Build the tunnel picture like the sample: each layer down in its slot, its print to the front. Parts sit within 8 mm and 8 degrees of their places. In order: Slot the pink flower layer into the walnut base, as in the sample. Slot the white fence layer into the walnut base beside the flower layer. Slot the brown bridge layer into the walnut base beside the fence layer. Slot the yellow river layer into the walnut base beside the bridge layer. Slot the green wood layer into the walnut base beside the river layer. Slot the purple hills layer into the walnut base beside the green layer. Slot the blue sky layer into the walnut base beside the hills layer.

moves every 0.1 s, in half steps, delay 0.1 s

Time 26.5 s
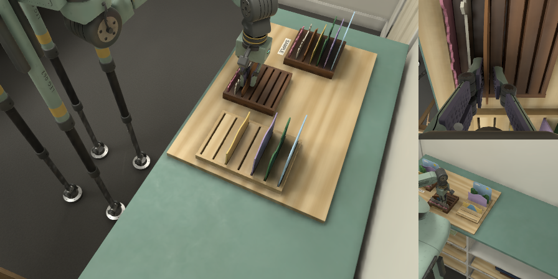C555 R527680430500600500590500456013e481623507

R500454500
R500434500
R497420490
R495414474
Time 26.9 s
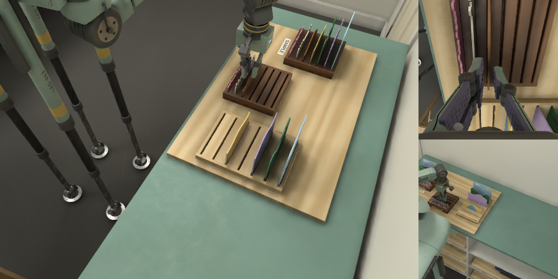C555 R527669430501600500590499457013e480619507

R488426447
R480458418
R476484396
R475500390
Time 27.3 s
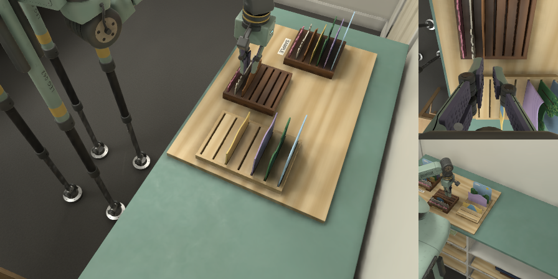C555 R524657414500600500590500456013e487610496

R475506390
R475510394
R475514392
R473520392
